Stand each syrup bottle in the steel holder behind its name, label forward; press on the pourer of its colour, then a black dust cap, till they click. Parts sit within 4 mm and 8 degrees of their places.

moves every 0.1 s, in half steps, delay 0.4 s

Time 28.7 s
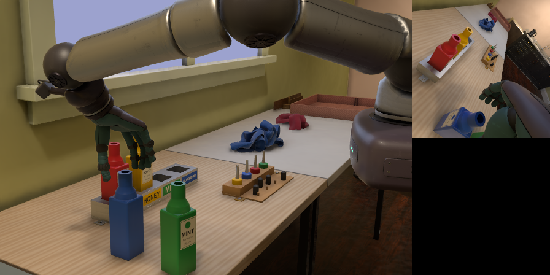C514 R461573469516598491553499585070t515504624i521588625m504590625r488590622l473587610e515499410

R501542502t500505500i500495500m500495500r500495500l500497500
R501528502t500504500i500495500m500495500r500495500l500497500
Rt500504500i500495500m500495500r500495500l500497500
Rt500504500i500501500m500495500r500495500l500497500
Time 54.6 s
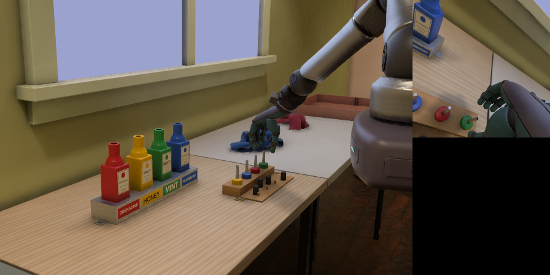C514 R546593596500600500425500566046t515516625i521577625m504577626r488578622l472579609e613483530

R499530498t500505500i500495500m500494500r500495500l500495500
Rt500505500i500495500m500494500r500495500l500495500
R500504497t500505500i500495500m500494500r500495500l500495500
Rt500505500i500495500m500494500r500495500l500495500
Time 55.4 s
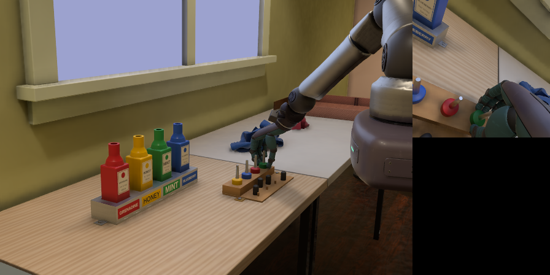C514 R546605596500600500425500566024t515525625i521565626m504564626r488565622l472567609e612492533

Rt501510498i499496499m500496499
R499496498t500508498
R500482500t500509498
R499462498t500508498i500495498
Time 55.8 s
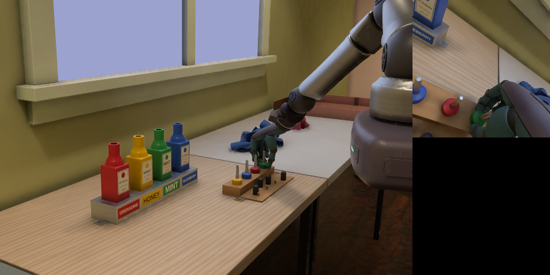C514 R546605596500600500425500566022t515526624i521564625m504563626r488558622l472560609e612492533

R496436495
R485418489
R460414476
R430420463
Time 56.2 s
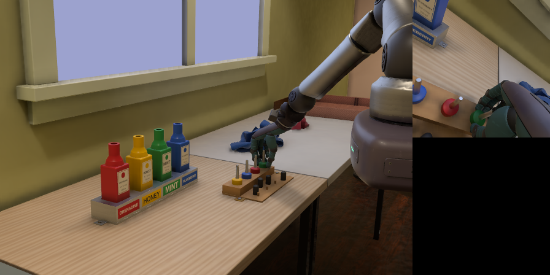C514 R546604596500600500425500566022t515527624i521564626m504563626r488558622l472560609e612492533

R406430450
R393438442
R387442437
R384442437
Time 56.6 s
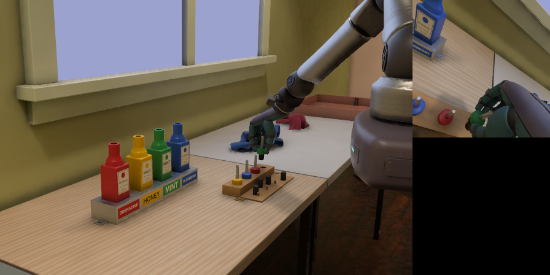C514 R542592594500600500425500566022t515526624i521564625m504563626r488558622l472560609e610482530

R382442435
R382442435
R382444435
R384444437
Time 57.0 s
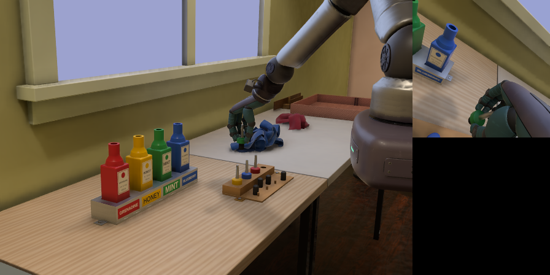C514 R523581584500600500425500566022t515526624i521564625m504563626r488558622l472560609e591467525

R385444436
R385442436
R384442434e418474436
R384444437
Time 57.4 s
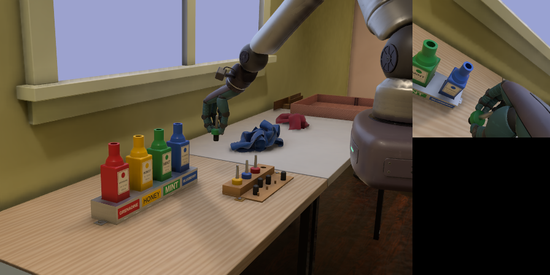C514 R504572574500600500425500566022t515526624i521564625m504563626r488558622l472560609e573458516

R391450439
R402460445
R425480457
R450498470
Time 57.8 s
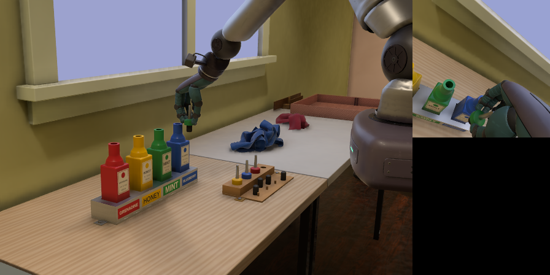C514 R485563564500600500425500566022t515526624i521564625m504563626r488558622l472560609e560454506

R473506484
hold
hold
hold
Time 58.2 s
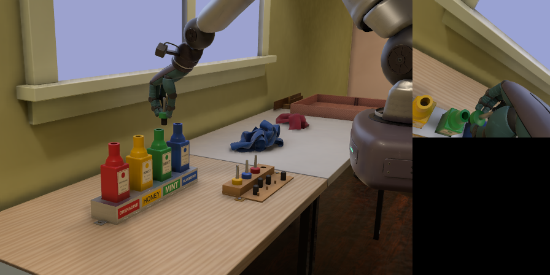C514 R472559557500600500425500566022t515526624i521564625m504563626r488558622l472560609e552453499

hold
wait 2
R503500500
hold
hold
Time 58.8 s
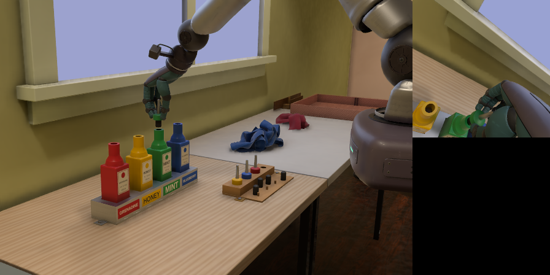C514 R469560555500600500425500566022t515526624i521564625m504563626r488558622l472560609e549454498

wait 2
R503502500t499508498i500496499m501495498
R503506500
R503510500
R500510500
R502512499
R502512499
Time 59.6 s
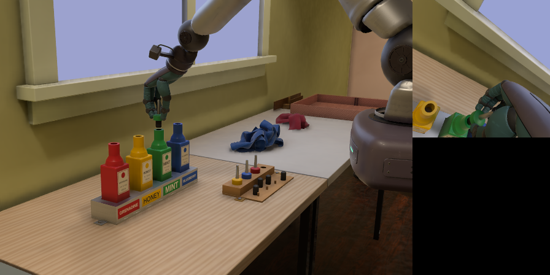C514 R469560556500600500425500566022t515526624i521564625m504563626r488558622l472560609e549454499

R502512499
R502512499
R502512499
R502512499
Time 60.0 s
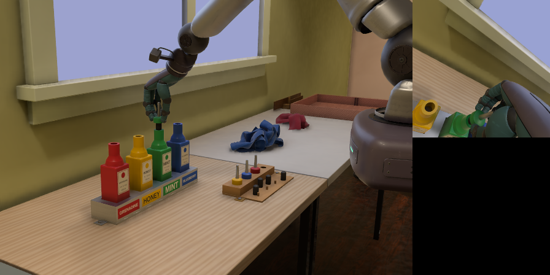C514 R469562556500600500425500566022t515526624i521564625m504563626r488558622l472560609e548455499

R502512499
R502510499t501508498
R502506499
hold
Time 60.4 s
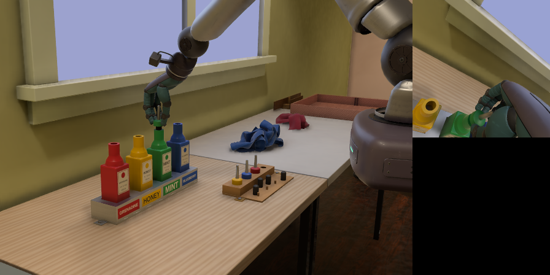C514 R469564556500600500425500566022t515526624i521563625m504563626r488558622l472560609e547456499

R502500499
hold
hold
R502508499t501515497i499493498m500494497
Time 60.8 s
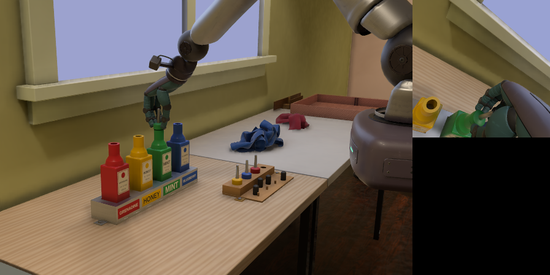C514 R469566556500600500425500566022t515526624i521564625m504563626r488558622l472560609e546457500

R502516499t502523493i499489496m500492496
R502524499t502525492i499488496m500491496
R502528499t503528490i500486495m500490496
R502528499t503531488i500485495
R503528500t504535486i499483494
hold
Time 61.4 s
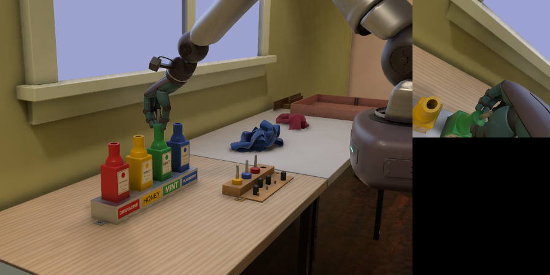C514 R469567556500600500425500566021t515527624i521563625m504562625r488558622l472560609e546458500

hold
R504512499t502526491i500487496m501493498
R504498499t501509498i500496499m500497499
R503496500t500499500i500501500m500501500r500501500l500501500
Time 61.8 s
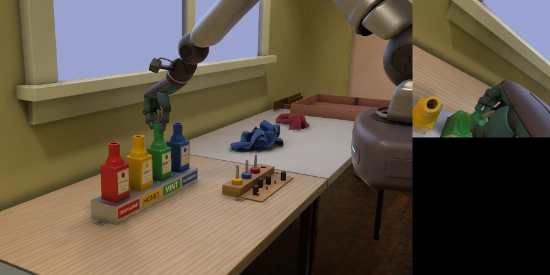C514 R469567556499600500425499566020t515528624i521562625m503562625r488558622l472560609e545458500

Rt500497500i500503500m500503500r500504500l500504500
Rt500496500i500505500m500505500r500506500l500506500
R503494497t500487500i500516500m501513500r500519500l500520500
R503480497t500486500i500514500m501514500l500517500
R502460499t500491500i500509500r500514500l500513500
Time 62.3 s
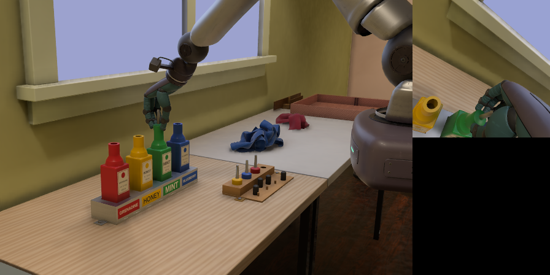C514 R469567556500600500425500566022t515526624i521563625m503563625r488558622l472560609e546458500

R502432499t500498500l501505499
R506412500t500502500r500503500
R525414507500498500500
R549432516500496500500
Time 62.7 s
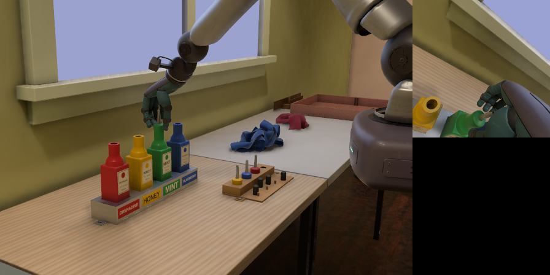C514 R469566556500600500425500566046t515515624i521577625m504575625r488574622l472577610e546457500

R578478528500492500500
R597520538500490500500
R609552543500490500500
R615564543500490500500i500501500
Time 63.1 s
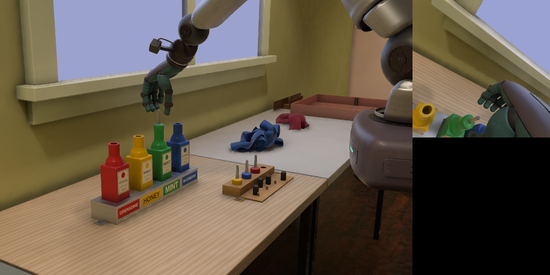C514 R471553556500600500425500566050t515514624i521579625m504579625r488580622l473582609e554450498

R616568542500490500500
R616568542500490500500
R616568542500490500500
R616568542500490500500
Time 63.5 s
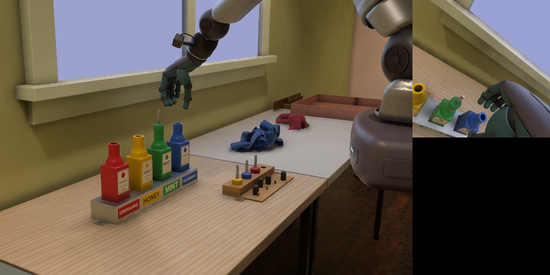C514 R484554562500600500422500563050t515514624i521579625m504579625r488580622l473582609e563450503

R616566545500490500500
R615568543500490500500
R616568542500490500500
R613568542501492502500
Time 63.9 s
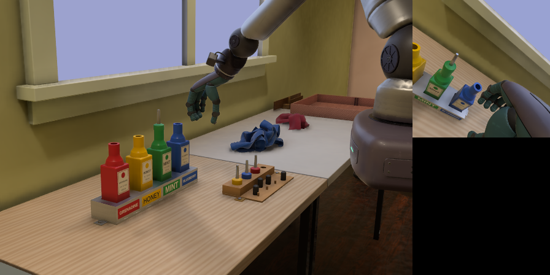C514 R504567570500600500418500557051t515514624i521580625m504579625r488580622l473582609e583457517

R605566538501492502500
R591562534501492502500
R567556521
R542546514500496500500
